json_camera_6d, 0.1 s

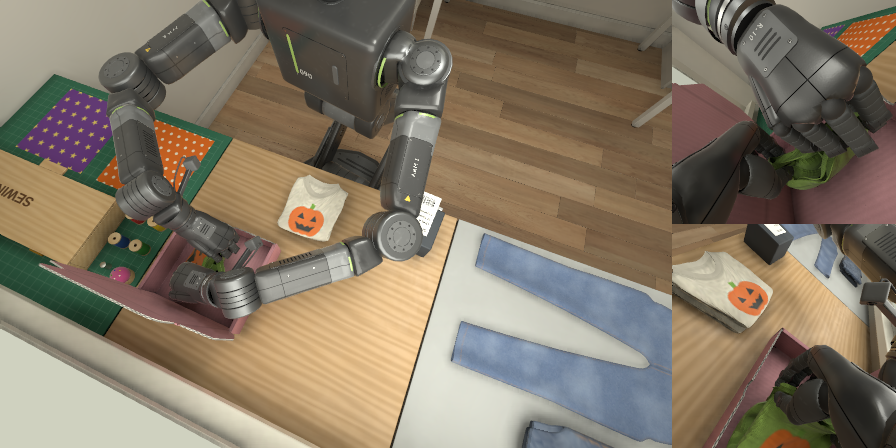R -270 39 735, -16 29 94, 90 43 2, 2, tips 16 42 122, 22 60 126, 3 60 125, -13 55 122, -28 56 109. L -313 138 696, -28 39 88, 90 42 10, 0, tips 17 -45 122, 16 -61 126, 4 -55 125, -12 -50 122, -27 -52 109. Base. Camera 779, -1 -37 -93
{"right": {"position": [-0.270, 0.039, 0.735], "rotation": [0.403, -0.852, 0.334, 0.901, 0.433, 0.018], "gripper": 0.002, "thumb": [0.016, 0.042, 0.122], "index": [0.022, 0.060, 0.126], "middle": [0.003, 0.060, 0.125], "ring": [-0.013, 0.055, 0.122], "little": [-0.028, 0.056, 0.109]}, "left": {"position": [-0.313, 0.138, 0.696], "rotation": [0.328, -0.822, 0.466, 0.903, 0.417, 0.101], "gripper": 0.000, "thumb": [0.017, -0.045, 0.122], "index": [0.016, -0.061, 0.126], "middle": [0.004, -0.055, 0.125], "ring": [-0.012, -0.050, 0.122], "little": [-0.027, -0.052, 0.109]}, "base": [0.000, 0.000, 0.000]}

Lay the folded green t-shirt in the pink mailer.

{"right": {"position": [-0.261, 0.045, 0.741], "rotation": [0.403, -0.852, 0.335, 0.903, 0.430, 0.008], "gripper": 0.000, "thumb": [0.020, 0.071, 0.106], "index": [0.020, 0.040, 0.117], "middle": [0.004, 0.049, 0.120], "ring": [-0.013, 0.053, 0.122], "little": [-0.028, 0.056, 0.109]}, "left": {"position": [-0.305, 0.144, 0.704], "rotation": [0.331, -0.822, 0.463, 0.906, 0.414, 0.087], "gripper": 0.000, "thumb": [0.019, -0.071, 0.107], "index": [0.020, -0.036, 0.116], "middle": [0.004, -0.046, 0.120], "ring": [-0.013, -0.050, 0.122], "little": [-0.027, -0.052, 0.109]}, "base": [0.000, 0.000, 0.000]}
